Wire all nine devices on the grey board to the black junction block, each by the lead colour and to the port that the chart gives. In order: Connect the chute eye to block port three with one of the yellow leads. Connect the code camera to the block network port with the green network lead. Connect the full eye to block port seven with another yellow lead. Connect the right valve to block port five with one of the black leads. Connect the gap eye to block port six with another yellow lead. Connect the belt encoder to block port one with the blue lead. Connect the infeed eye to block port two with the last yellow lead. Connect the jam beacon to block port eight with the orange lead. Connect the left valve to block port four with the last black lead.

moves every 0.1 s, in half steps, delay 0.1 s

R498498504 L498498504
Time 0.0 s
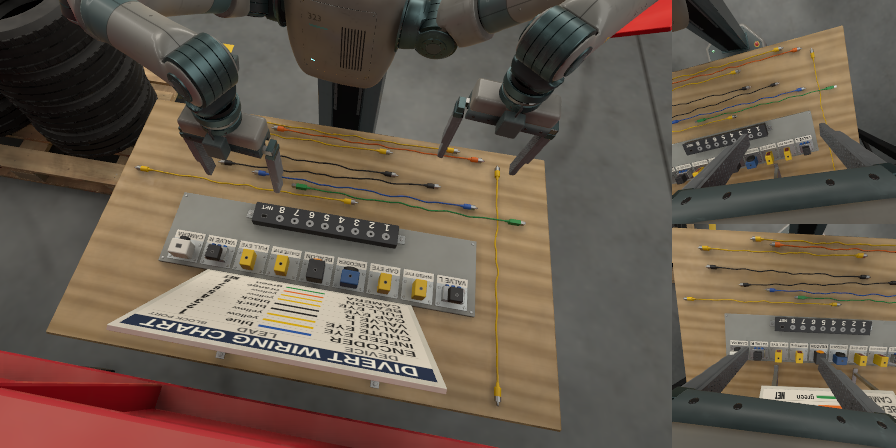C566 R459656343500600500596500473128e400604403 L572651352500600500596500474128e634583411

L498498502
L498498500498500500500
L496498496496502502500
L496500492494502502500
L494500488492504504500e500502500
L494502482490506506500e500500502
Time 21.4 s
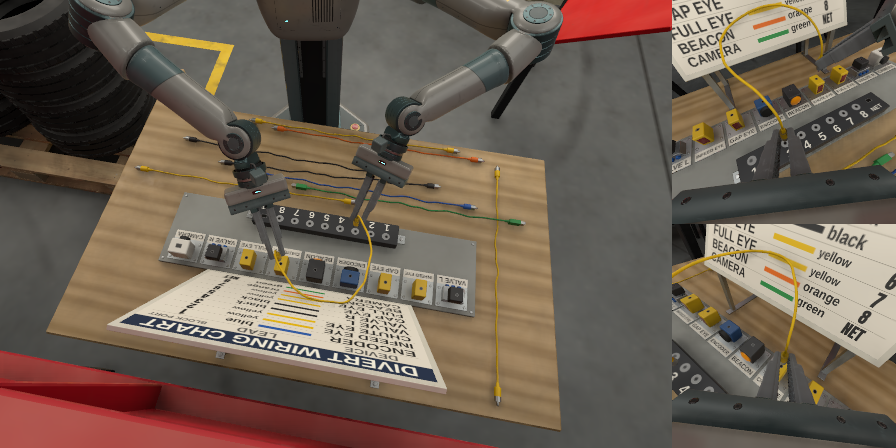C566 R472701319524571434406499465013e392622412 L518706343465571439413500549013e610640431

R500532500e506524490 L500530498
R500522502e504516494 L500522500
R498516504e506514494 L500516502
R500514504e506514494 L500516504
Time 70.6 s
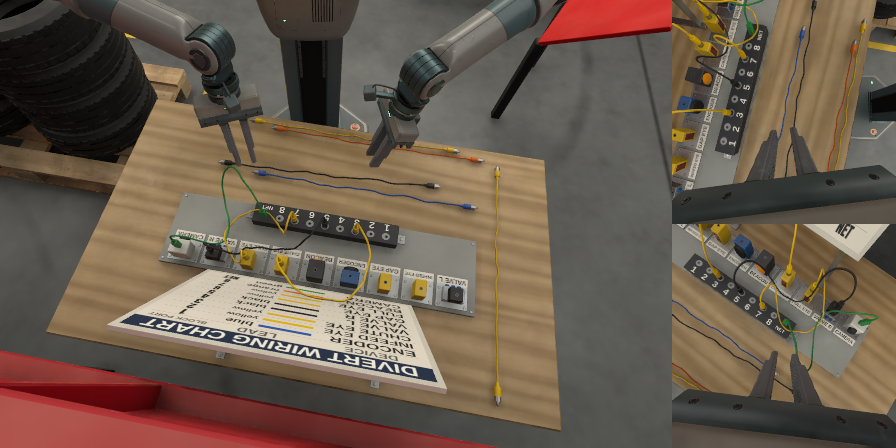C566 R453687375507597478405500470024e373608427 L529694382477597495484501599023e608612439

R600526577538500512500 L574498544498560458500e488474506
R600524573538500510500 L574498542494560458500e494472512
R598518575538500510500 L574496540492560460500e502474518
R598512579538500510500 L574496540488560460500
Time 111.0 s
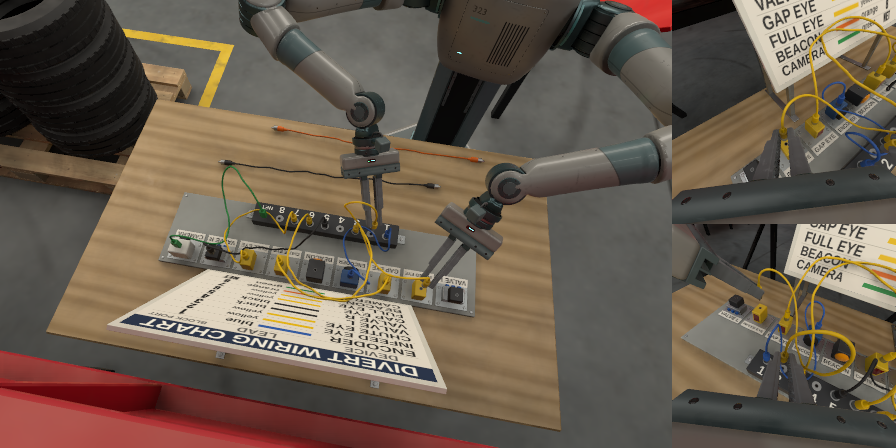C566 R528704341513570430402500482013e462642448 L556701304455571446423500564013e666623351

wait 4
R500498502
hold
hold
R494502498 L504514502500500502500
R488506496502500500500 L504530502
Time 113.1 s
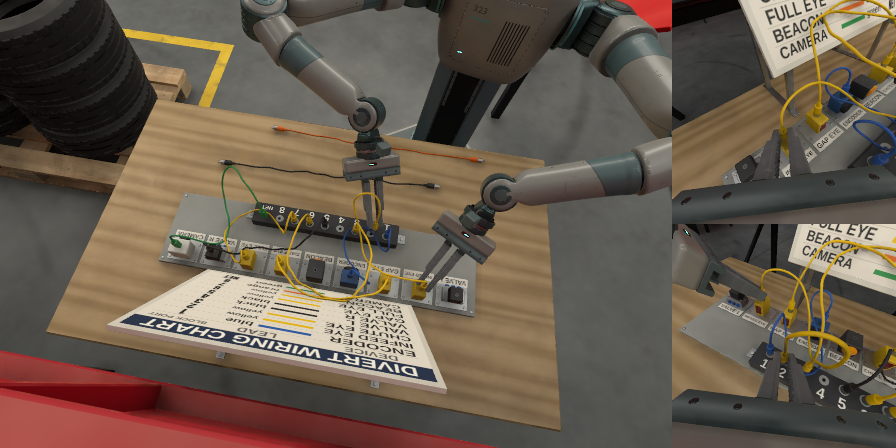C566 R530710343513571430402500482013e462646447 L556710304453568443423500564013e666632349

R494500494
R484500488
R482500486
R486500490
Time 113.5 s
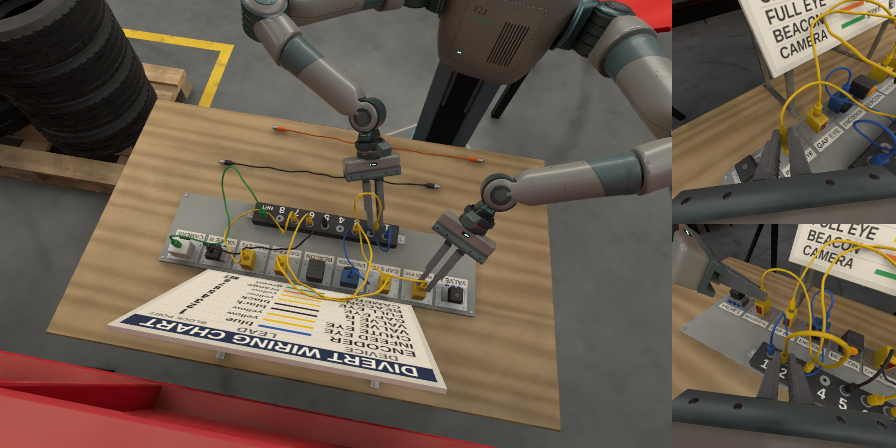C566 R530710342513571431402500482013e462645447 L556710304453568443423500564013e666632349

R492500494
R498504498
R500512498 L502534502
R500520498
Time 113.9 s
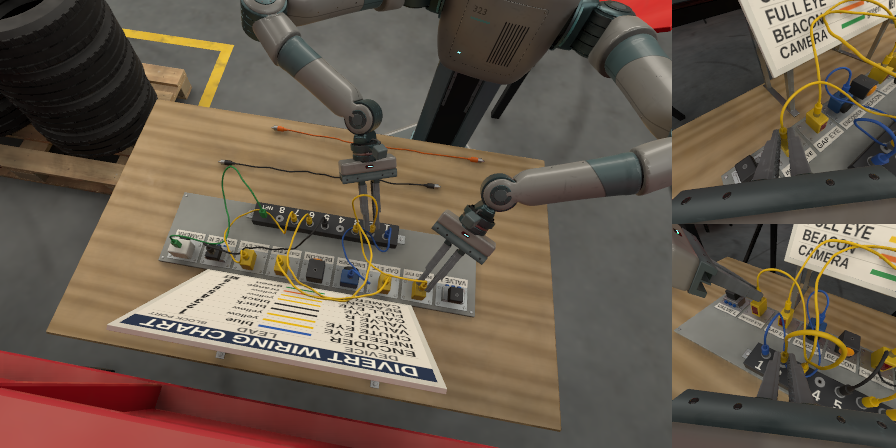C566 R528710341513571431402500482013e462646448 L556710304453568443423500564013e666632349

R500524498
R500528498
R500536498
R500540500
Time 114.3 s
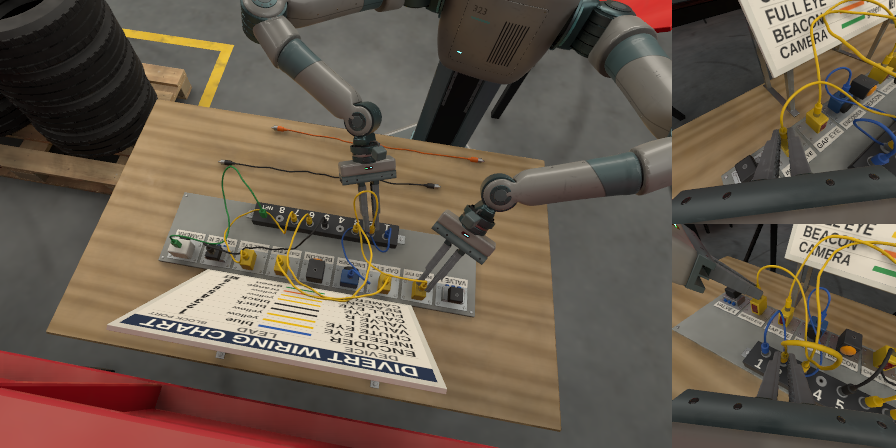C566 R528712341513570430402500482013e461648448 L556710304453568443423500564013e666632349

R500540500
hold
hold
hold
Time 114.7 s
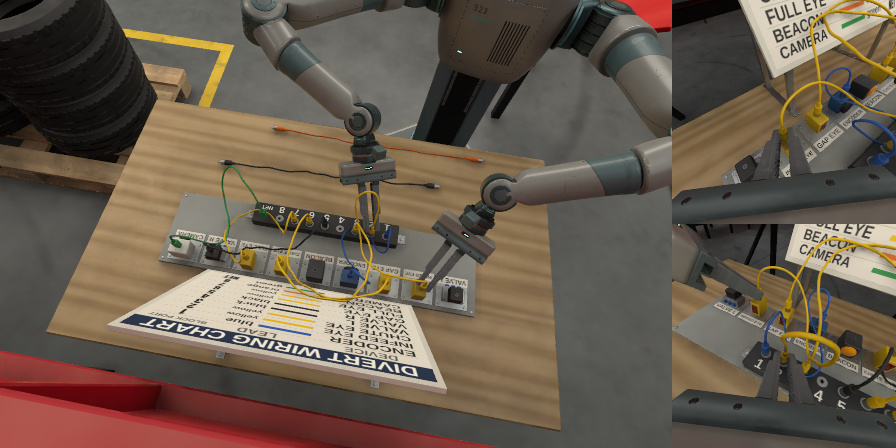C566 R528713341513568428402499482013e461650448 L556710304453568443423500564013e666632349

R498520500e504486492 L502520502
R498502500e506478492 L502508502
R498498500e506476492 L502500502
Re504484494 L502494502
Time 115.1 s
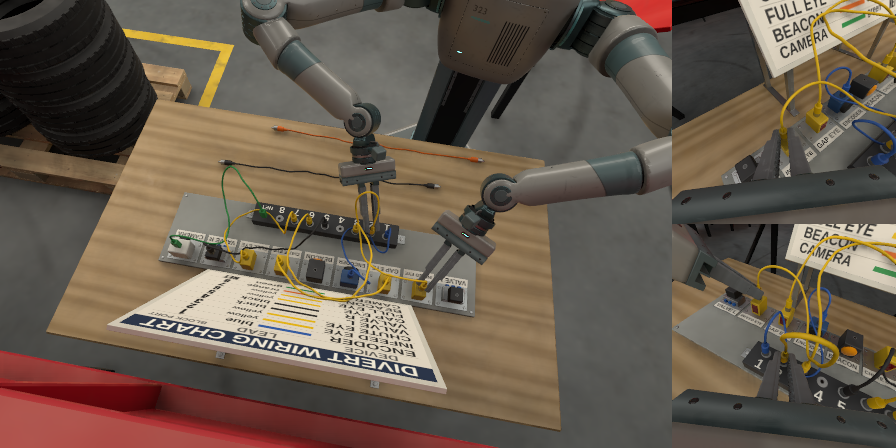C566 R528713341514570429402500481013e461649448 L556710304453569444423500564013e666631349

L502492502
hold
hold
hold
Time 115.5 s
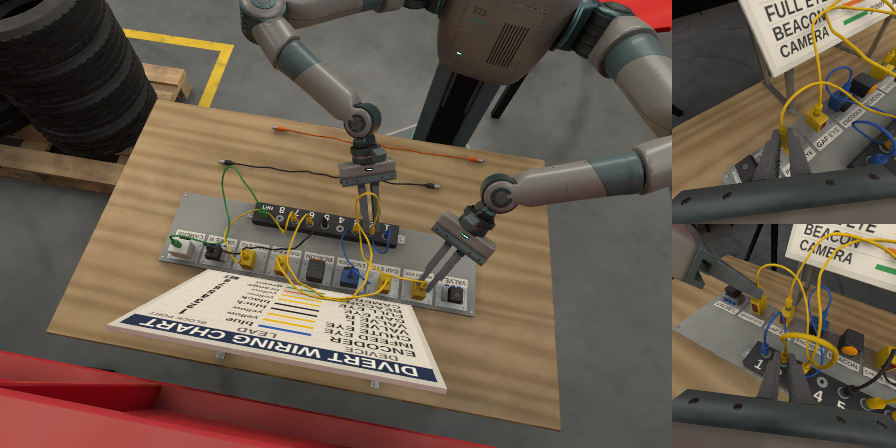C566 R528713341513571431402500481013e462647448 L556710304455571446423499564013e665629349

hold
L502494502
L502498502
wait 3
R500496502
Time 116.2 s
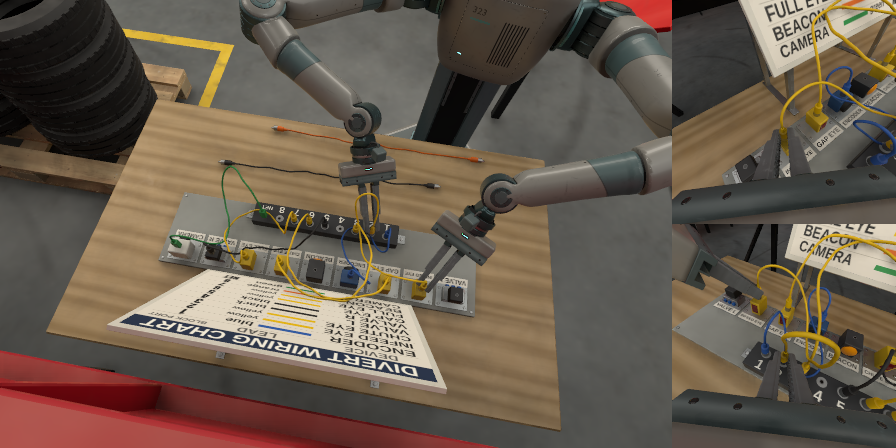C566 R528712341513571431402500481013e461646448 L556710304454571446423499564013e665629349

R500488502
R500476502
R500462502
R500454502
R502462504
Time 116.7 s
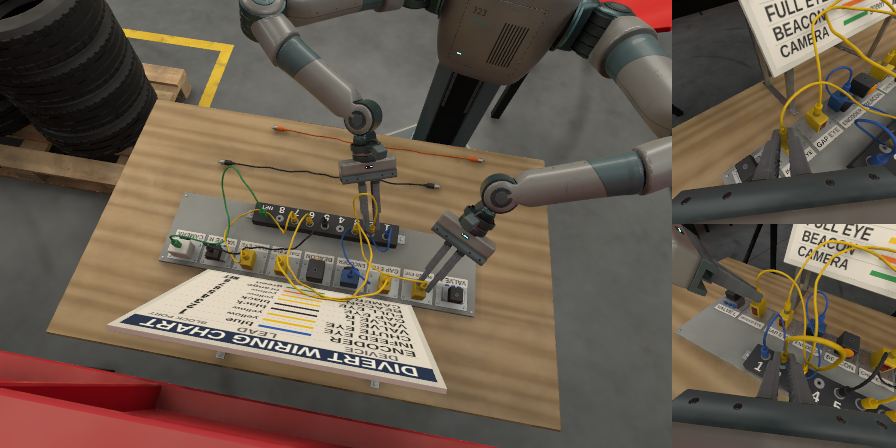C566 R528709341513571431402500482013e462645448 L556710304454571446423499564013e665629349

R502474500
hold
hold
hold
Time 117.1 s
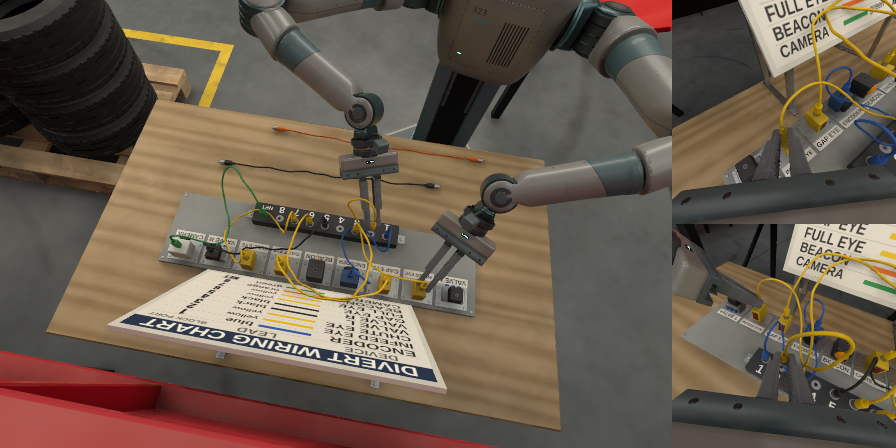C566 R528705341513571431402500482013e462642448 L556710304454571446423499564013e665629349

hold
R506500508
R510504512
R510514512e502510494
R508524508e502516492
R506528504e502516492
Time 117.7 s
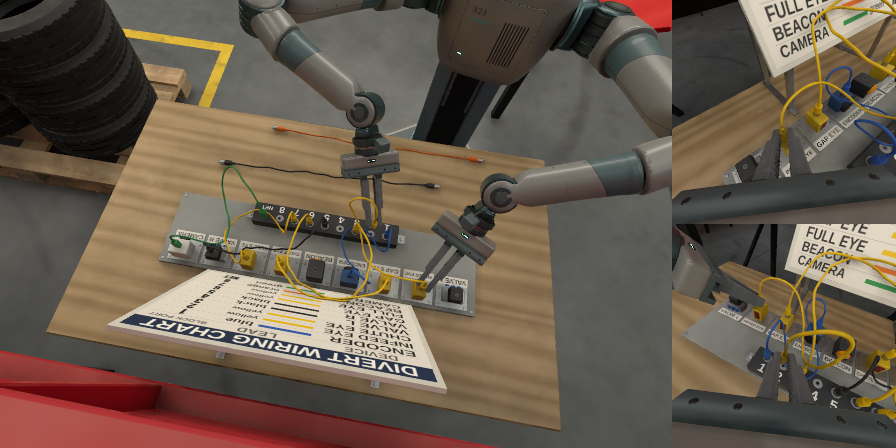C566 R529706342513571431402500482013e461643448 L556710304454571446423499564013e665629349

R504524502498500500500e502514494
R500514500e504512492
R496508496
R492502492
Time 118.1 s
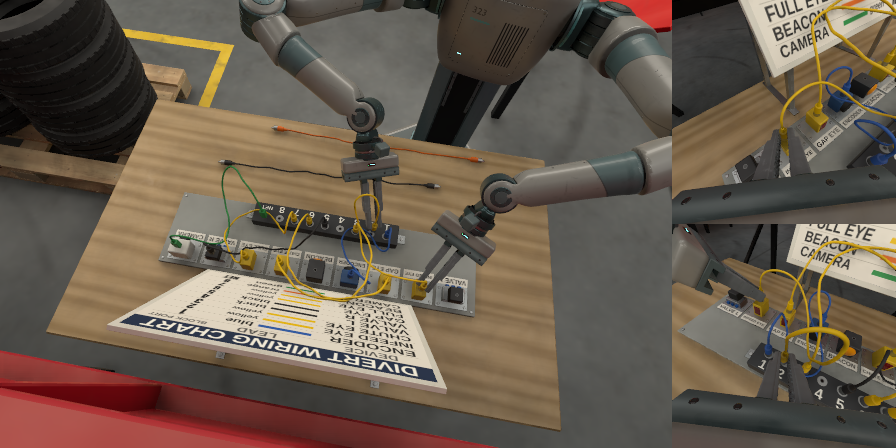C566 R529710342513570430402500482013e461645448 L556710304454571446423499564013e665630349

R490500488
R490498486
R490496486
R492498490
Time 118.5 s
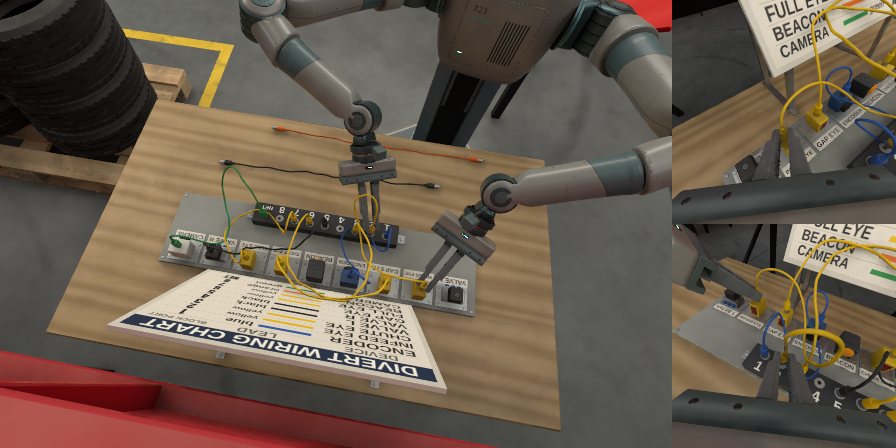C566 R527711340513570430402500482013e461645448 L556710304454571446423499564013e665629349

R494498492
R496498496
hold
R506496506
